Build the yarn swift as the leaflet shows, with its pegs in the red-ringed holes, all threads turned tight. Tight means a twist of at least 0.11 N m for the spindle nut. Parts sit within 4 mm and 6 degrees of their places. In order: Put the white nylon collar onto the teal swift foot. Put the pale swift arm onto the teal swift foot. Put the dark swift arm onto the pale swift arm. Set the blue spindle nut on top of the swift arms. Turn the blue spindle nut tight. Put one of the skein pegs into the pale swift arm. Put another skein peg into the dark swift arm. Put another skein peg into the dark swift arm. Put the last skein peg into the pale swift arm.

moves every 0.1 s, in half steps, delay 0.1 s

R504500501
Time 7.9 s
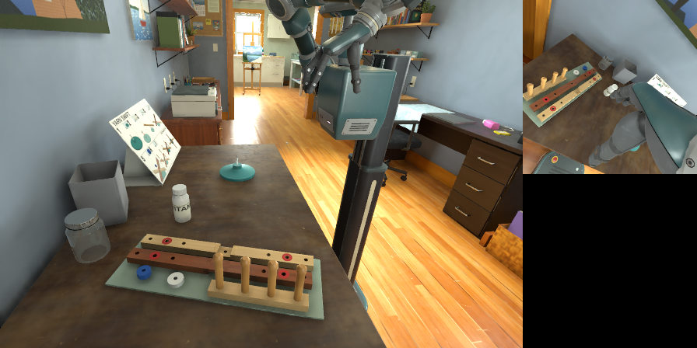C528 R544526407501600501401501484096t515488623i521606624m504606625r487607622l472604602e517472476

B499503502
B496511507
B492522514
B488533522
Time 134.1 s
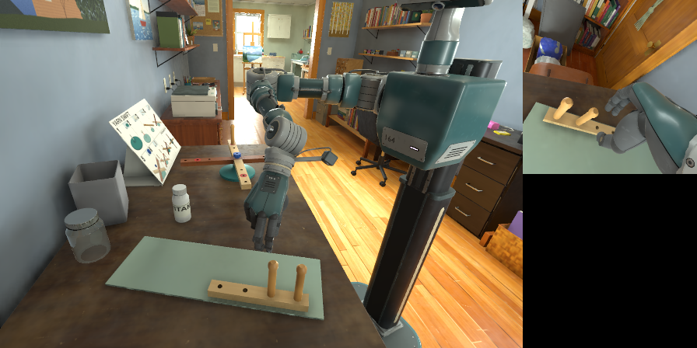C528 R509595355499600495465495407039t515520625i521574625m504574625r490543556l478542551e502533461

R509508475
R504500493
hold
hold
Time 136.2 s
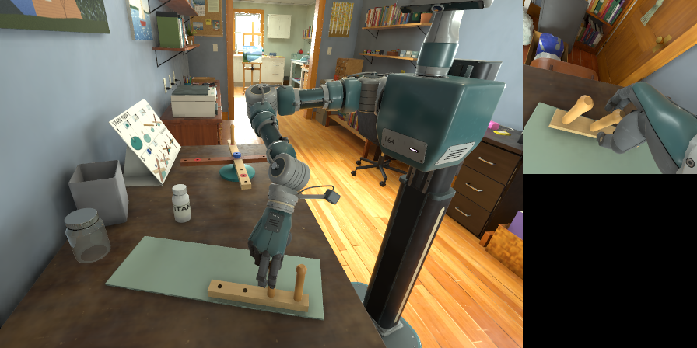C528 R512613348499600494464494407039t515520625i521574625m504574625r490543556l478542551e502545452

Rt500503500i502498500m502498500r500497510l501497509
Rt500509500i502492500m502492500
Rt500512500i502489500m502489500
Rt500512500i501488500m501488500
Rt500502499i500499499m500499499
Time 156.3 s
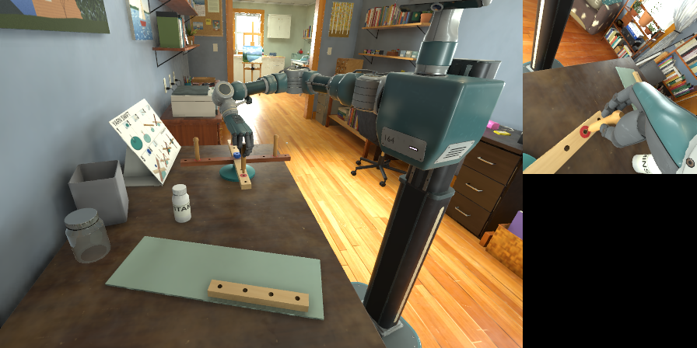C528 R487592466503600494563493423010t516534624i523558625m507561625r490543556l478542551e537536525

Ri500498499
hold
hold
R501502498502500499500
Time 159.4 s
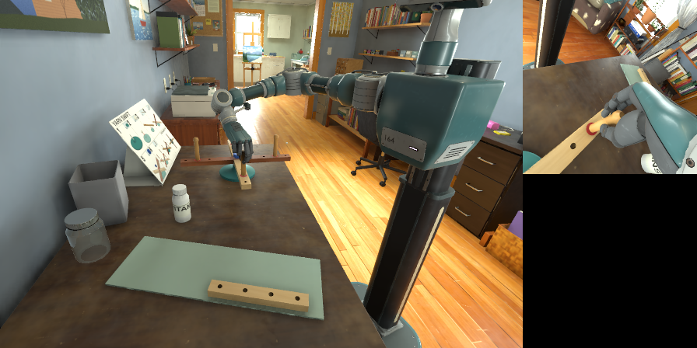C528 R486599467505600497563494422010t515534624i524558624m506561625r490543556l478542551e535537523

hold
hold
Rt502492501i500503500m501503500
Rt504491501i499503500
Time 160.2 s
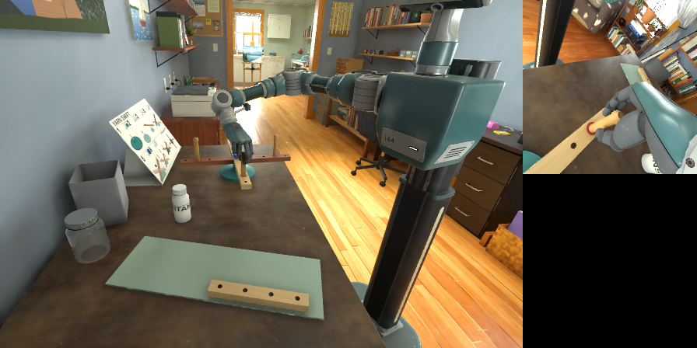C528 R486600467505600497563494422025t519523625i523562624m507564625r490543556l478542551e535537523

Ri499504500m499504500
Ri499505501m498504500
Ri499505501m499504500
Ri500505501m499504501
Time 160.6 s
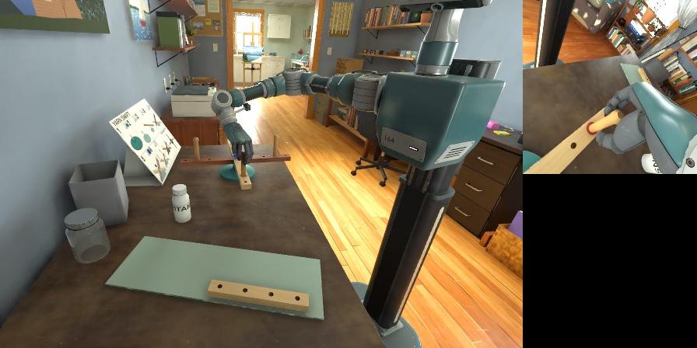C528 R486600467505600497563494422034t516519625i521567625m505569625r490543556l478542551e535537523

Ri500504500m500504500
Ri500504500
R502494499i500503500
R502474499
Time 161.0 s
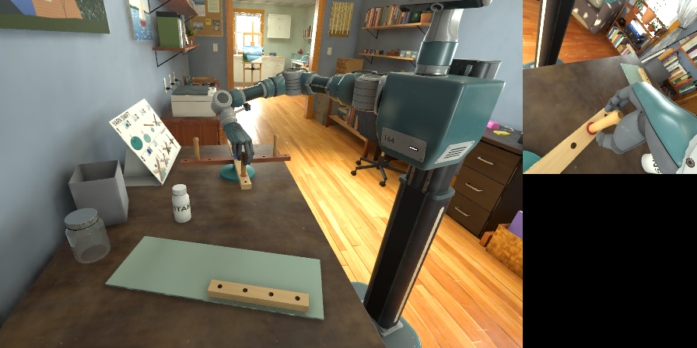C528 R486600467505600497563494422039t516519625i521572625m504573625r490543556l478542551e535537523

R502450499
R506434500
R513428497
R533426494
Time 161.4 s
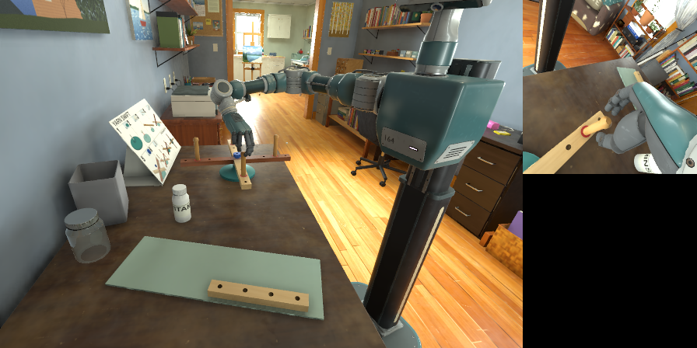C528 R487589467505600497563495422039t516519625i521573625m504574625r490543556l478542551e536536524

R552426491
R567430491
R569436491
R552454491
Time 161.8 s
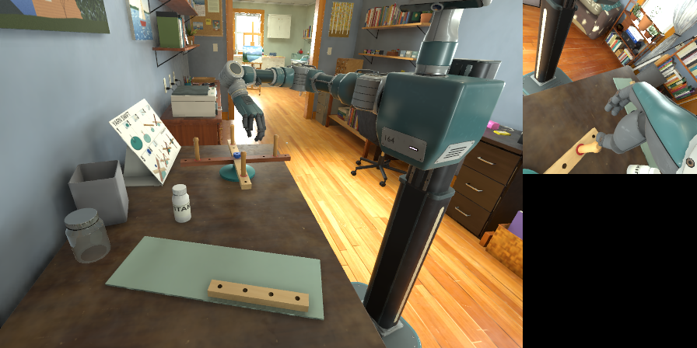C528 R498574466504600497563495423039t516519625i521573625m504574625r490543556l478542551e542534528

R533470494
R516486496
hold
R504500499
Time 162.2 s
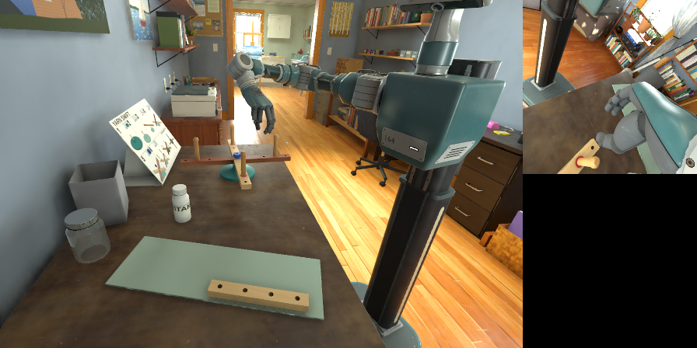C528 R504568465505600497563495423039t516519625i521573625m504574625r490543556l478542551e546534531

hold
hold
hold
hold
hold
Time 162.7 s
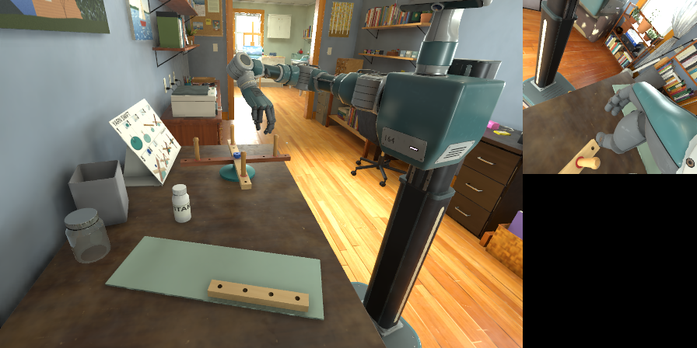C528 R504568465505600497563495423039t516519625i521573625m504574625r490543556l478542551e547534531

R502498499
hold
hold
hold
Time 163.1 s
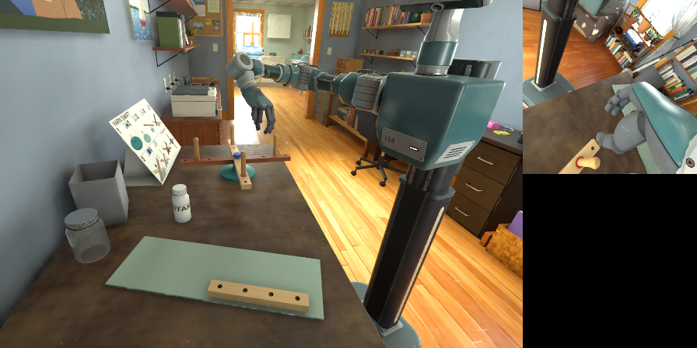C528 R504568465505600497563495423039t516519625i521573625m504574625r490543556l478542551e547534531

done
